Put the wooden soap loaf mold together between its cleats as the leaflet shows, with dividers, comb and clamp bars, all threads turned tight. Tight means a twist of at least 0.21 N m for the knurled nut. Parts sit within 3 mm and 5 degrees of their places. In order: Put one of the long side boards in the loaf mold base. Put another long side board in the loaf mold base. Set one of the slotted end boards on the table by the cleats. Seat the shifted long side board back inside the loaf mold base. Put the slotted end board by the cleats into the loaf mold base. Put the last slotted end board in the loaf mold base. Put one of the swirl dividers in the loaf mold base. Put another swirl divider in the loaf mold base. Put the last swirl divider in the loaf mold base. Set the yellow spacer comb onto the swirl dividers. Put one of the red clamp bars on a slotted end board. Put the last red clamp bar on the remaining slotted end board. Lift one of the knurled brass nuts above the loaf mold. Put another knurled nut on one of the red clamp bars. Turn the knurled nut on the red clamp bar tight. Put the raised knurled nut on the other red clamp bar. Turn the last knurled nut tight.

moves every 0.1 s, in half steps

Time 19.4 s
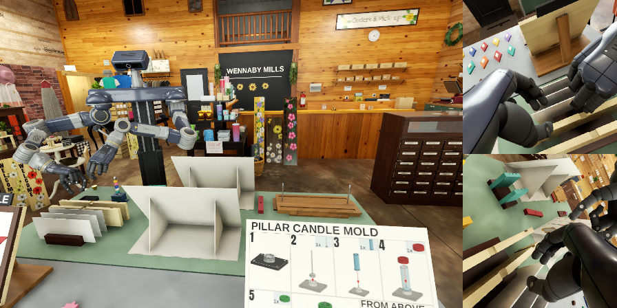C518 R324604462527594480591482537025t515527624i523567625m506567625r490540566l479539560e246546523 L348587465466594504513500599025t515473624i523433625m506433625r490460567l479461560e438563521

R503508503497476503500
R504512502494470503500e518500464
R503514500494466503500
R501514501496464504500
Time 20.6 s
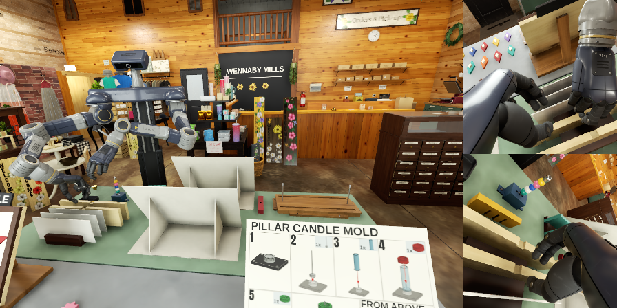C518 R325614462534594492537495593025t515527624i523567625m506567625r490540566l479539560e261547502 L348588465466594504513500599025t515473624i523433625m506433625r490460567l479461560e438563521

R504514502494464503500e532494467
R504512502493466501500e529498473
R504510502493474501500
R501506501496482501500
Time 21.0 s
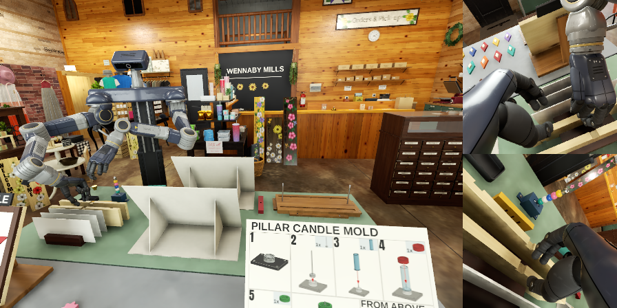C518 R326617462534594495516500599025t515527624i523567625m506567625r490540566l479539560e266546497 L348587465466594504513500599025t515473624i523433625m506433625r490460567l479461560e438563521

R500502503499490501500
R501500504
hold
hold
R501508504
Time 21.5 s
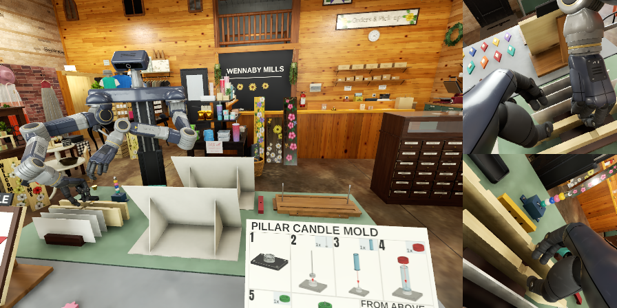C518 R325617462534594496513500599025t515527624i523567625m506567625r490540566l479539560e267546496 L348588465466594505513500599025t515473624i523433625m506433625r490460567l479461560e438563521

R501520507
R501528507
R500530506
R501528504
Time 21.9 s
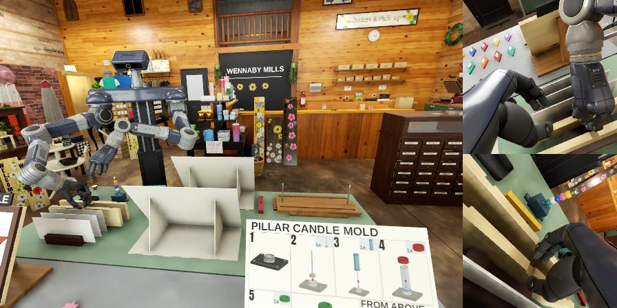C518 R325623463534594496513500599025t515527624i523567625m506567625r490540566l479539560e268550497 L348588465466594505513500599025t515473624i523433625m506433625r490460567l479461560e438563521

R501526504
R503520503e510504493
R501514501e509502495
hold
